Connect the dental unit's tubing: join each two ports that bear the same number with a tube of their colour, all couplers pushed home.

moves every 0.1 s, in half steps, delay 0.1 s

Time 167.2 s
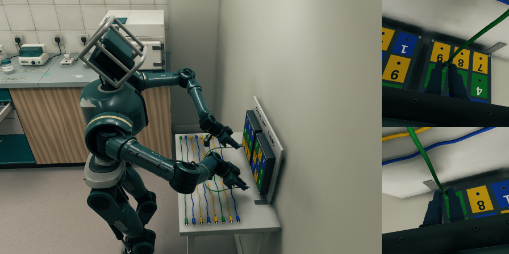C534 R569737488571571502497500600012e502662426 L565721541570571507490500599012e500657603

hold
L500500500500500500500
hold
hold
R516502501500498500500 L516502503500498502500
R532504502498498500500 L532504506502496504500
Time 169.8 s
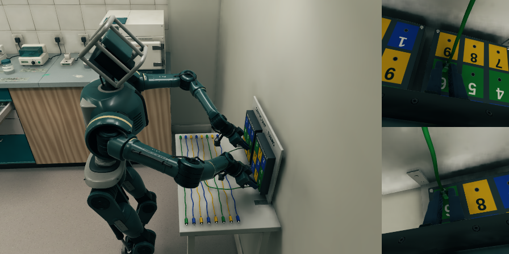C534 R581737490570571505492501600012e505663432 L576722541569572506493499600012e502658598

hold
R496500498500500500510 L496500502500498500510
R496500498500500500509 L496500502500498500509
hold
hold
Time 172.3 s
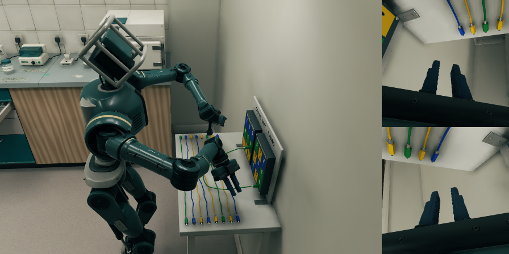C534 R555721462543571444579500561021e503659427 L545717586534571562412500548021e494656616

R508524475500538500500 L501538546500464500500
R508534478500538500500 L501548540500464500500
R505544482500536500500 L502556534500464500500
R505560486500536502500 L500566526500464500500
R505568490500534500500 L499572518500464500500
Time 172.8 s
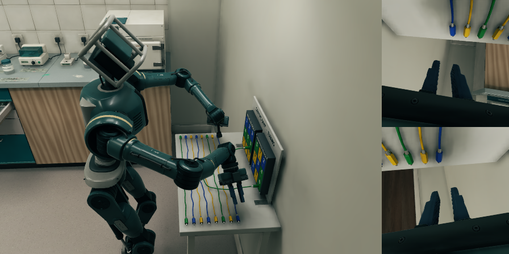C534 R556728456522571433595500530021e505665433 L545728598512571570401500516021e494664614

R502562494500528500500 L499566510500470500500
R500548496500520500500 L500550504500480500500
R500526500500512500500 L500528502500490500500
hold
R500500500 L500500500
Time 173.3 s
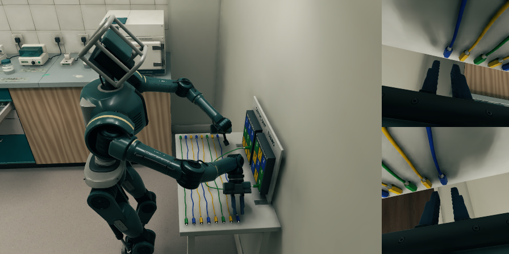C534 R557742454505571429600501508021e506674442 L545742601495570571400500493021e496673606

hold
hold
hold
R500514500 L500514500
R500528500 L500528498
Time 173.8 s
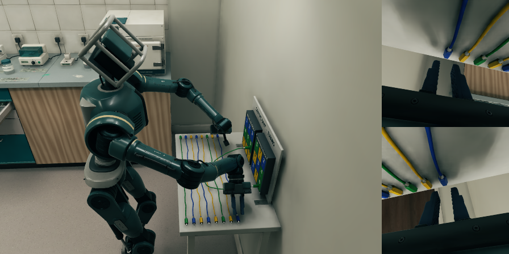C534 R557742454505571429600500508021e506674442 L545742601495571571400500493021e496673606

R500534500 L500534498
R502528500 L500528500
R500516500 L500518500
hold
hold
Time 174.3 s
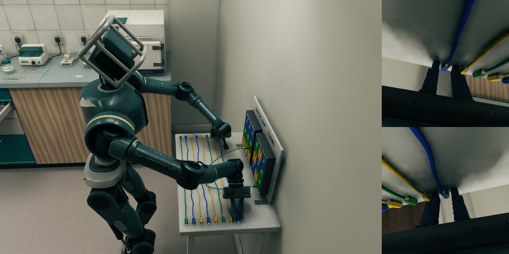C534 R557748454505571429600500508021e506677445 L545748601495570571400500493021e496676604

R500502500500500500479 L500502500500500500479
hold
hold
hold
hold
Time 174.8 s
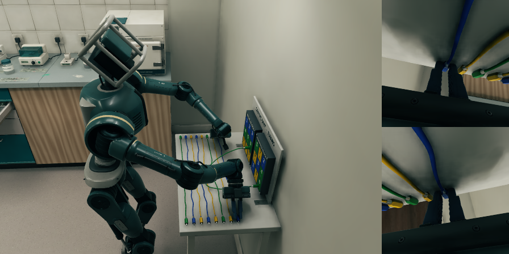C534 R557748454505570429600500508012e506677445 L545748601495570571400500493012e496677604

hold
R502474502502496500500 L502474500498504500500
R502444502502490500500 L504444498498510500500
R500412506500480498500 L502414496500522498500
R495400512500470500500 L498402494502532500500
R495406520500464500500 L499402490500538500500
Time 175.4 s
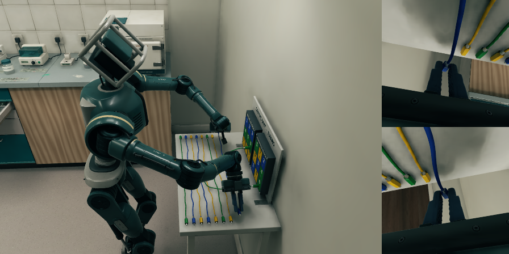C534 R557735455513571431598500519012e506671439 L546736600504571571400500505012e495670609

R494422528498460500500 L497412484500538502500
R493440538498460500500 L497426480500538502500
R491458543498462502500 L498438476502538500500
R492476550500462500500 L500450472500538500500
R494490558500460500500 L502458470500540500500
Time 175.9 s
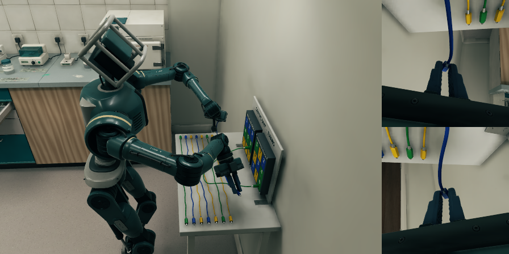C534 R555718464536571439585501552012e505659432 L545715595528571565408500539012e492656620

R496504562500460500500 L504466468500540500500
R495514566500460500500 L504472466500538500500
R499522568500460500500 L509480463500538500500
R503530572500460500500 L513484461500540500500
R507536573500460500500 L517490463500540500500
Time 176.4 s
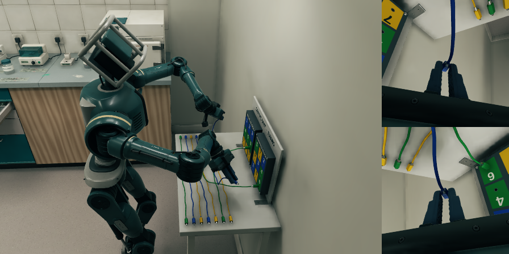C534 R554721482556571457561500579012e506659435 L546708586549571551428500570012e489650623

R511538573500460500500 L521494463500538500500
R519540574500460500500 L527496464500538500500
R525540572502460500500 L533498462500540502500
R531538570502460502500 L541500465500540500500
R537534569500460500500 L544500467500538500500
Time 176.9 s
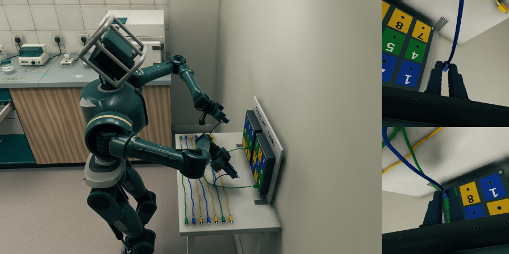C534 R558731501568571480528501596012e509663443 L553706576563572530458499591012e488648625

R547526566500462500500 L552500472500538500500
R554520560500462500500 L560498474500538500500
R551512546502468500500 L554498480500532500500
R542506531502476500500 L541498485500524500500
R525500518500486500500 L523498492500514500500
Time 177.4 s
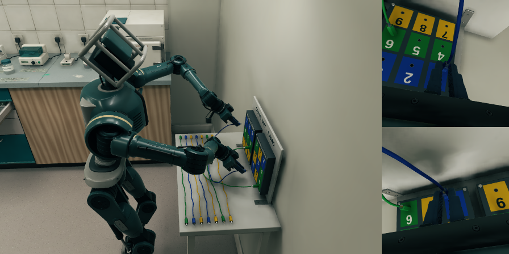C534 R571737516570571502496501600012e510665450 L567706569569572509488499599012e488648624

L508500497
hold
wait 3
L498502502
hold
hold
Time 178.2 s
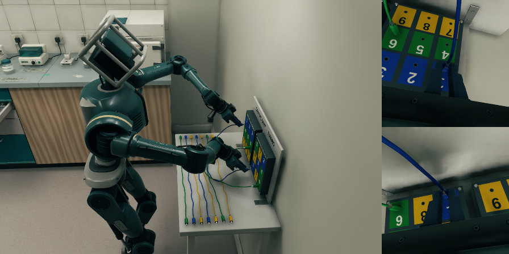C534 R573737518570571505492501600012e510665451 L569706568569572506492499600012e489648624

hold
R510500501 L506500500
R518500501502502500500 L512502499500500498500
R520500503 L516502499
R516500503500500500500 L514500501
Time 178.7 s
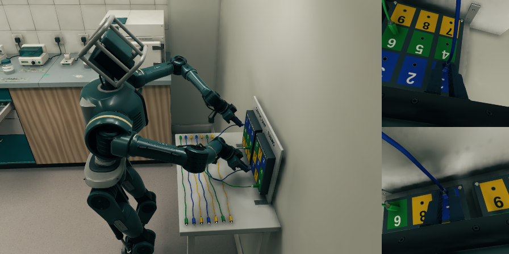C534 R575737518570571505493500600012e511665452 L570707568570572506492499600012e489648624

R514498501 L514498501
R516500499500500498500 L518500501
R528500500 L524502504500500498500
R536498501500500496500 L532502504500500496500
R542500501500500494500 L538502505
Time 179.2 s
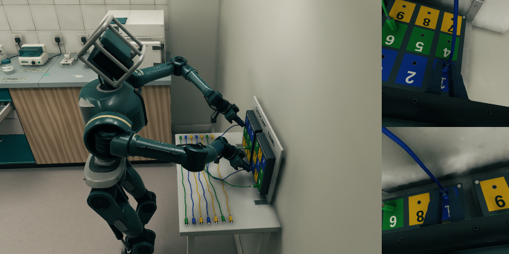C534 R577737518569572505493500600012e511665454 L573707568569572506492499600012e490649622

R546500501 L542502505
R548500501 L538502505500500494500
L536502505
hold
R538498501 L534502504
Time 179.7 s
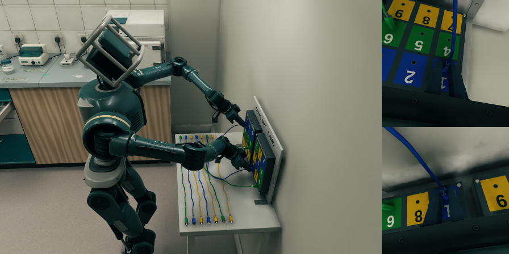C534 R579737518569572504493501600012e511666456 L574707569569572506492499600012e491649620

R528498500 L524502504498500494500
R516498499500500494500 L512502503498500496500
R506498498 L502502502
R498498498500500496500 L496502502500500498500
R498498498 L494500502
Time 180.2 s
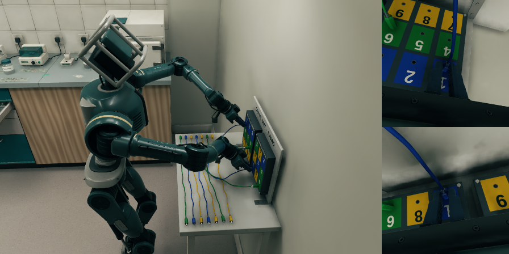C534 R579737518570572505493500600012e511665455 L574707569570571505493500600012e491649622

R498498498
hold
hold
R496498498500500500510 L494500502500498502510
R496498498500500500509 L494500502500498502509
hold
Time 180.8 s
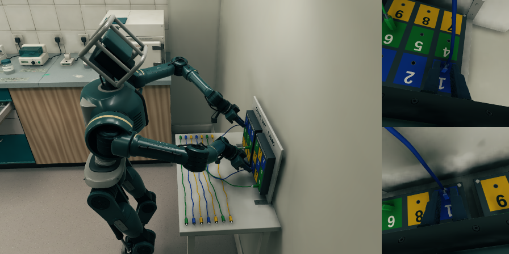C534 R578737518570571505492500600021e511665454 L573707569570571506492500600022e490649622

hold
hold
hold
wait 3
R500502502
L500500498
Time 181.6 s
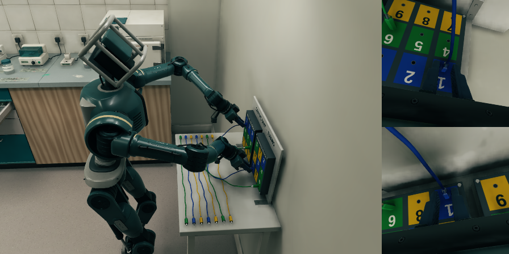C534 R578737518570571505492500600021e511665454 L573707569570571506492499600021e490649622

hold
hold
hold
R502498500500502496500
R504498498501502492479
hold
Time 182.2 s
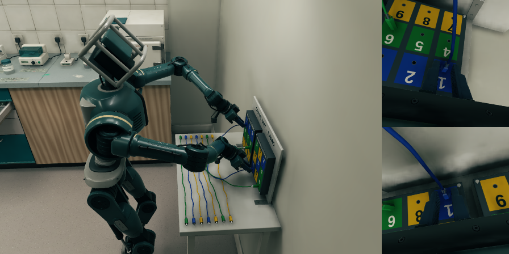C534 R578737518571570505493500600021e511666454 L573707569570571506492499600021e490649622

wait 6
R500500498
R500500496
hold
hold
R512500497498500502500
R522498498498500504500
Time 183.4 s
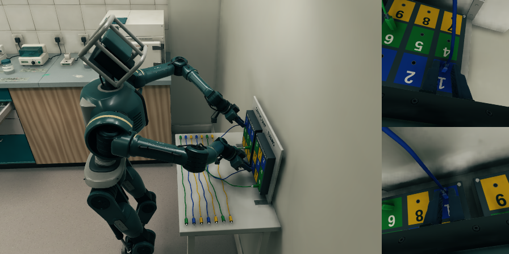C534 R579737518572569505493500600012e511666454 L573707569570571506492500600021e490649622

R530498498
R536498499
R540500499500500494500
hold
R540498497
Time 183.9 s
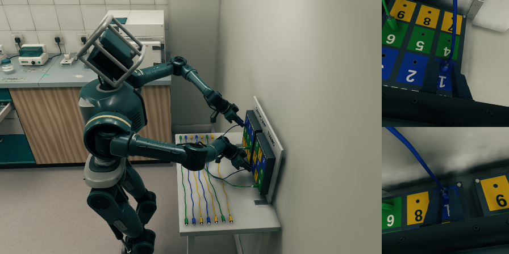C534 R579737518569572505492501600012e511665455 L572706568570571506492499600021e490649622

hold
R528498498
R516498497501502492500
R506498496500502494500
R498498496500500496500
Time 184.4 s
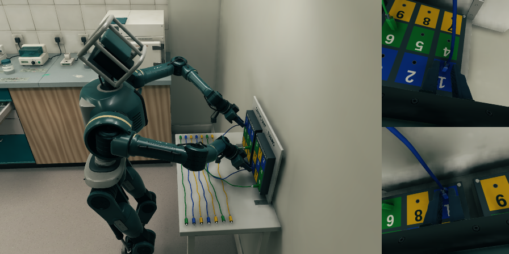C534 R579737518569572505492501600012e511665455 L573706569570571506492499600021e490649622

hold
R498498498 L500498500
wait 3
R496498496
hold
L496498498
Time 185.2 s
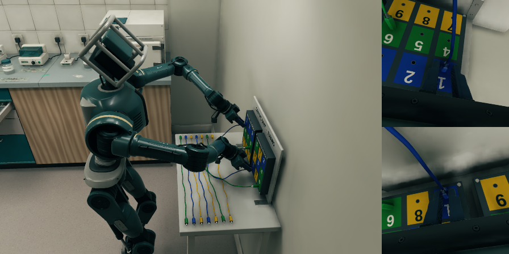C534 R579737518570571505492500600012e511665454 L574707569570571506492500600021e490649622

hold
L498498500
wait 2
R496498496500502500510
R496498496500502500509
hold
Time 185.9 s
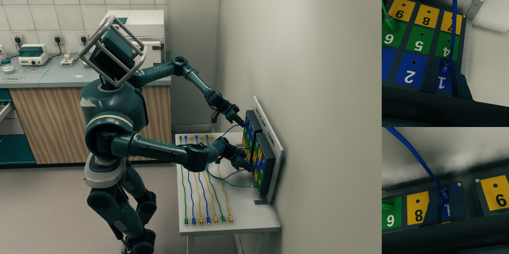C534 R579737518570571505492501600018e511665453 L573706569570571506492500600021e490649622

hold
R490492501 L490494499
R470476500 L470478498
R449462490500506500500 L448470502500492500500
R431462477500514500500 L433478511500480500500
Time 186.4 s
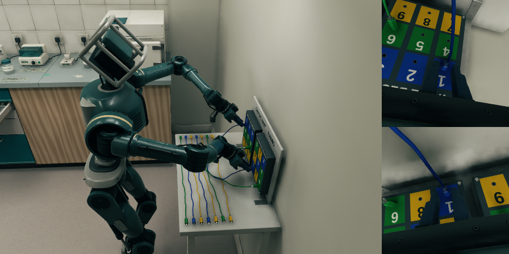C534 R576735518570571505493500600021e511664452 L571705568570571506492499600021e489648624

R430470463500524500500 L432494519500470500500
R437480449500532500500 L438504524500464500500
R448486442500538500500 L446510528500462500500
R457486435500540502500 L452512531500462500500
R463484431500540502500 L456514533500462500500
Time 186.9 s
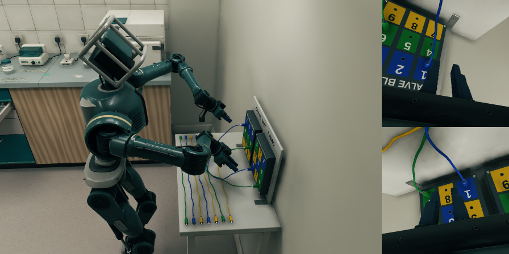C534 R559727507570571489515500599021e509660444 L554702573566571524467499594021e487647626

R469480430498540500500 L461514533500462500500
R475480430498540500500 L465516534500462500500
R479480430500538500500 L469518536500462502500
R483482429500538500500 L475522536500464502500
R487484427500538500500 L479524537500464500500
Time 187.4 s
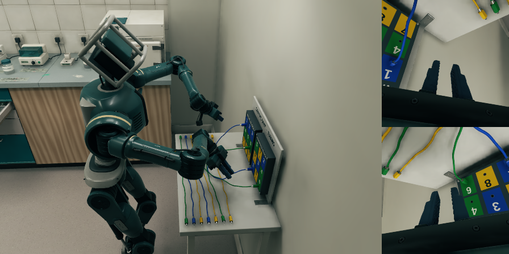C534 R551722489562571465549500587021e507659437 L544706583554571545436499577021e488650625

R491486431500538500500 L481528535500462500500
R493490433500538500500 L485530535500462500500
R497498436500538502500 L488534531500464500500e509514489
R498506440500538502500e495494490 L490538531500464500500e513504487
R500512442500538500500e498490496 L492542529500462500500e511508485
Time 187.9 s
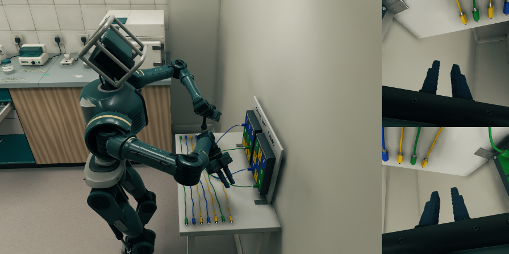C534 R549719471546571447576500565021e504658430 L539714592536571561414500552021e489654624

R502520448500538498500e500502498 L494546526500462500500e509520483
R501532454500538500500e500518502 L494554524500464500500
R501542460500538502500 L497558520500464500500
R502554468500538500500 L499564516498464500500
R502568476500538500500 L499570512498464500500
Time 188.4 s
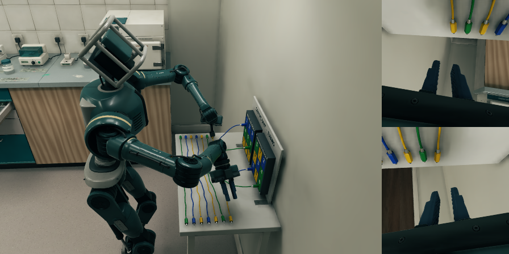C534 R549727456522571433595501532021e504662431 L538728599511570570401500516021e493663617

R501572484500532500500 L497566508500468500500
R501562492500526500500 L498554504500474500500
R500542498500516500500 L498534500500484500500
L500516500
R498504500
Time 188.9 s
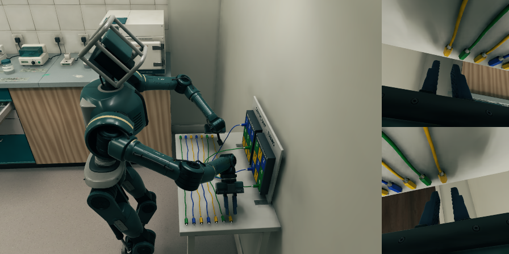C534 R549741453506571430600501509021e506670437 L537742601495570571400500493021e494670611

R498500498500500498500
R500500498
hold
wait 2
R502498502 L502500502
hold
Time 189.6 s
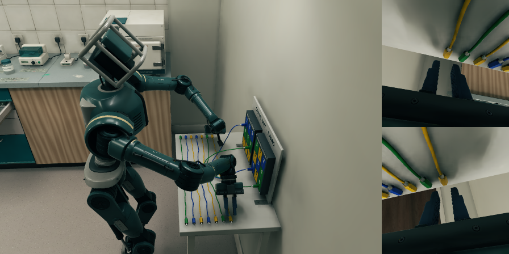C534 R549742453506571430600500508021e505671437 L537742601495571571400500493021e495671611

hold
hold
R498516500 L500514498
R498530500500502500500 L498530498
R500534500 L498534498
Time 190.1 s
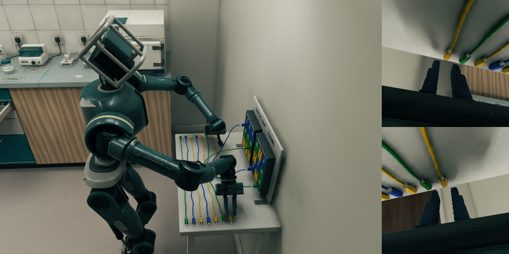C534 R549744453506571430600500508021e505671437 L537744601495571571400500493021e495671611

R502528502 L500528500
R500516502 L500516500
R500506500 L500506500
hold
R500502500500500500479 L500502500498500500479
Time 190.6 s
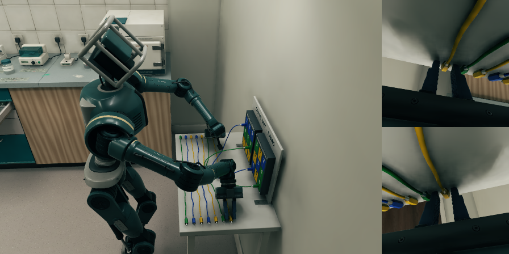C534 R549748454505571429600500507021e505674440 L537748601495570571400500493021e495674609

hold
hold
hold
hold
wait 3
R502474500502496500500 L502474500500504500500
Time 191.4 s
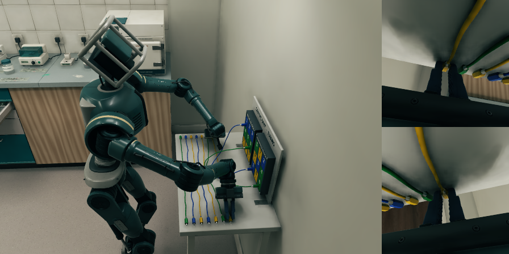C534 R549748454505570429600500507012e505674440 L537748601495571570400500493012e494674609

R502442502502490500500 L502444498500510500500
R502412504500480500500 L502412494500520498500
R499402508498468500500 L501400490500530500500
R499406516498462500500 L503406484502536500500e494424530
R498420522500462502500 L503420480502538500500e497426518
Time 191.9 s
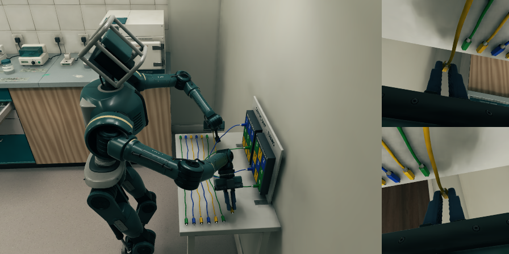C534 R549732455516571431598500522012e505664433 L538733599506571570400500508012e493664616

R500438528500462502500 L504440472502540500500
R500456534500462500500 L504458466500540502500
R501476540498460500500 L509476461500540502500
R503490544498460500500 L511490457500538500500
R505504548500460500500 L513504453500538500500
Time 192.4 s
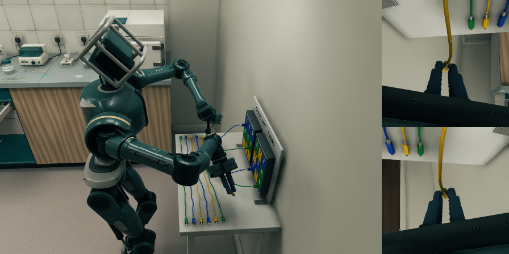C534 R549717463539571441583500555012e503655428 L539718592530571564410499543012e492651619

R506512551502460500500 L516514449500540500500
R510520555500462500500 L520522447500540500500
R514528557500462500500 L522528447500540500500
R520536558500460500500 L526536446500540500500
R524538558500460500500 L530540446500540500500
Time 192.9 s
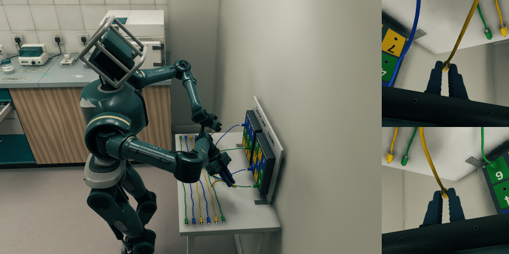C534 R552722478558571460556501583012e505656432 L544723577552571547433499575012e495652615

R528540558500460500500 L536538446500540500500
R534538557502460500500 L542538449500538500500
R540538557502460500500 L548536449498540500500
R546534555500460500500 L552534452498540500500
R554526552500460500500 L557528456500540500500e505520486
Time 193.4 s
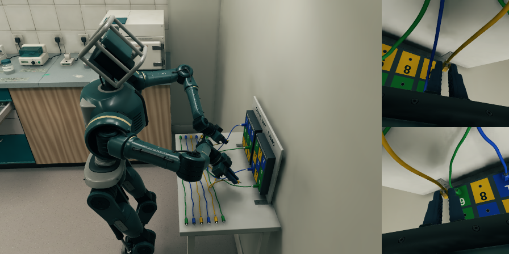C534 R559732492568571482525501597012e507659436 L554732564564571528461499592012e497656610

R561520547500462500500 L563520460500538500500e503518490
R555512538502468500500 L556512468500532500500
R542506527502476500500 L544506479500524500500
R523500514500486500500 L523502490500512500500
L508498497
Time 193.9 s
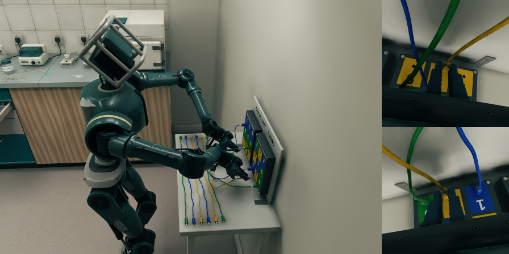C534 R573737503570571503495501600012e508661441 L568738555569572507491499600012e498659607

hold
R500500498 L500498500500500500500
R502502498 L502500502
R508504499 L512500503
R514504501502502500500 L520500503500500502500
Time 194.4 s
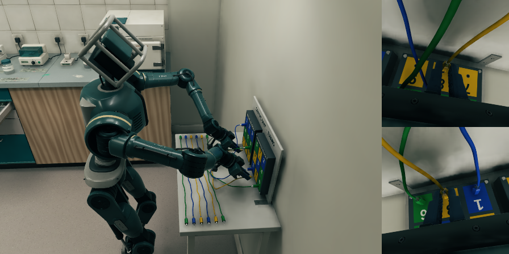C534 R574736504570571505492501600012e509660441 L569737554570572506493499600012e498659606

R516502501 L520500501
R516500501 L516500501
R516500501 L516500501
R516500501 L518500503
R526500498498500498500 L526500504500500496500
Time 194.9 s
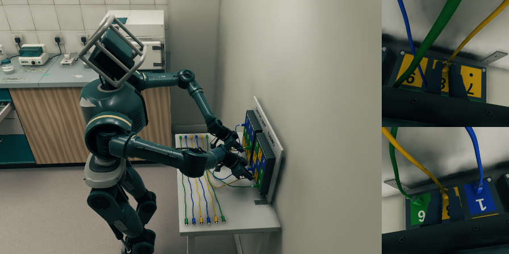C534 R578737504570571505493500600012e509661443 L573737555569572505493499600012e499659605

R534500498500500496500 L536500505
R538500499 L542500505500500494500
R544500499500502494500 L546500505
R540502501 L548500505
hold
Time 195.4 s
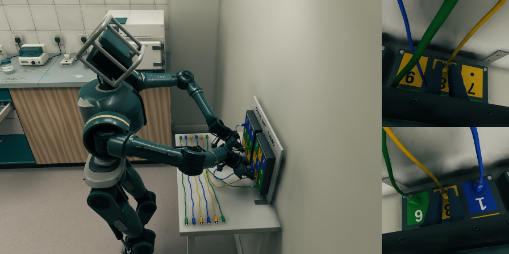C534 R580737504569572505493500600012e509662445 L574737555568573506492499600012e499660603

R538502499501500492500
L538500505
R526500498500500494500 L528500504
R514500497500500496500 L516500503500500494500
R504500498 L506498502500500496500
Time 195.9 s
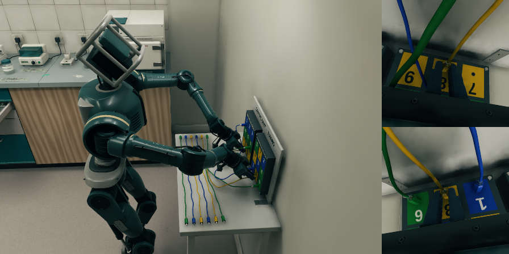C534 R580737504569572505493500600012e509662445 L575738555568573506493499600012e500660603

R498500498 L498498502
R496500498500500498500 L498498502500498498500
hold
L498498502
hold
R496500498500502500510 L496498502500500500510
